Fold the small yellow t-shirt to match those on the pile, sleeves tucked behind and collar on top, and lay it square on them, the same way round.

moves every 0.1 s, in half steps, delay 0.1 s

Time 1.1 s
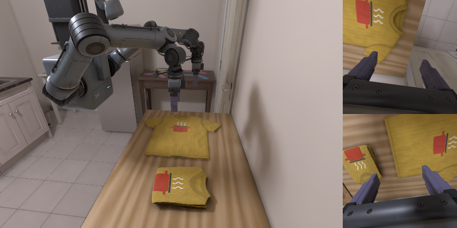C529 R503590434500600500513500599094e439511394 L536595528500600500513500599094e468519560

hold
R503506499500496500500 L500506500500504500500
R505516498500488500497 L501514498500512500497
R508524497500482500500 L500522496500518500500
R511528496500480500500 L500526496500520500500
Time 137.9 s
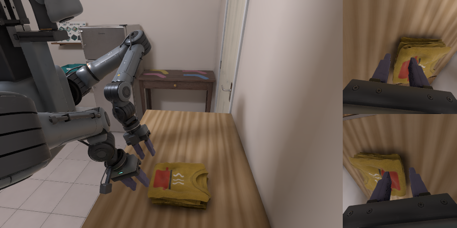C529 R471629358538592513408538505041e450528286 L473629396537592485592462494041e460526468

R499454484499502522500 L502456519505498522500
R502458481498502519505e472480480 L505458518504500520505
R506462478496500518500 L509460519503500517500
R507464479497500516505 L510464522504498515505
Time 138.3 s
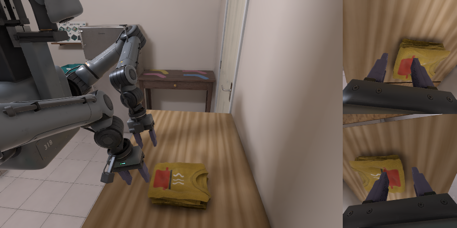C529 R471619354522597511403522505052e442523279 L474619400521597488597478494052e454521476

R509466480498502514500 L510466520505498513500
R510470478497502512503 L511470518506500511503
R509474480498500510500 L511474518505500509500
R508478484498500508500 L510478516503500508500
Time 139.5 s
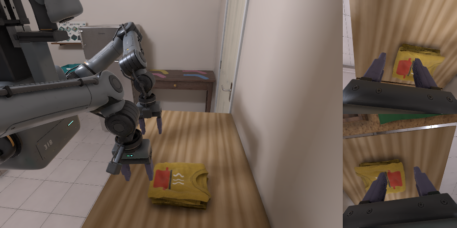C529 R474608347507599508400507505060e438521276 L477608407507600493600493494060e450518480

hold
hold
hold
hold
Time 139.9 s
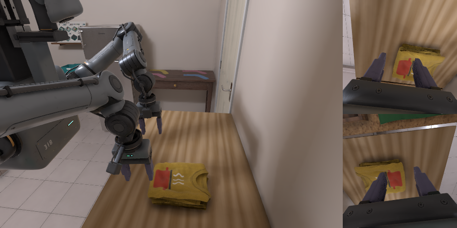C529 R474608347507599508400507505060e438521276 L477608407507600493600493494060e450518480

done
